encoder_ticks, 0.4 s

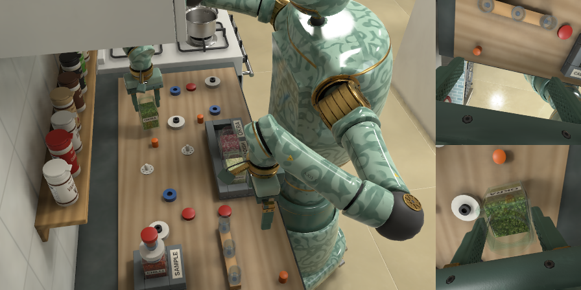R joints 106 25 -108 83 -107 93 -71, 535 -129 128, 0 0 -100, 99 15 0, 58. L joints 144 92 -115 131 157 -138 94, 302 396 240, -1 0 -100, 0 -100 0, 110. Torso joints 352. Base. Camera 499 969 1037, -12 -69 -71, -98 18 0
3254,2329,824,2994,827,3105,1244,58,3687,3094,735,3536,3834,473,3120,110,352,0,0,2048

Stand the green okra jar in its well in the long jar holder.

3305,2370,864,3251,808,3135,1487,40,3687,3095,735,3536,3833,473,3120,110,352,0,0,2048
